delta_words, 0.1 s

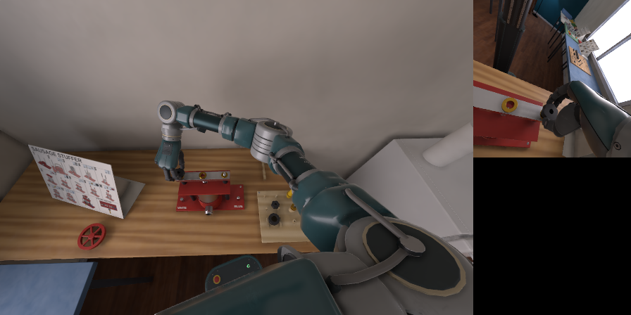R -215 557 310, -2 100 -3, -24 -3 -97, 27, tips 16 25 124, 24 66 126, 6 68 125, -10 43 56, -22 42 51. Base. Camera 839, 0 83 56, 100 0 0

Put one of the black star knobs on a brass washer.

R left 1 down 1 cw 6 close 15t503525492i498484495m500488495r500500500l500500500 B500500500
